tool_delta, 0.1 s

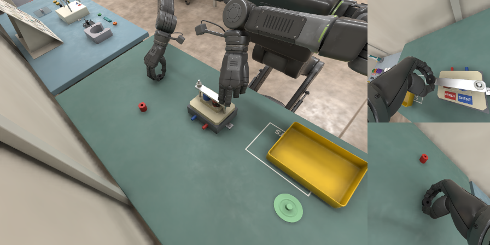R -186 590 657, 0 100 0, -72 0 -69, 21, tips 16 28 125, 24 64 125, 6 64 125, -11 43 56, -22 42 51. L 73 463 392, 0 100 0, 23 0 97, 21, tips 14 -28 124, 24 -64 125, 6 -64 125, -10 -40 60, -21 -40 54. Base. Camera 606, -11 83 55, 99 13 0

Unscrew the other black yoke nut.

R500500501500500500485t500522493i499491497m500488495r500500500l501500500 L500500500500500448485t506471489i497516495m500513495r500499498l500499498 B500500500
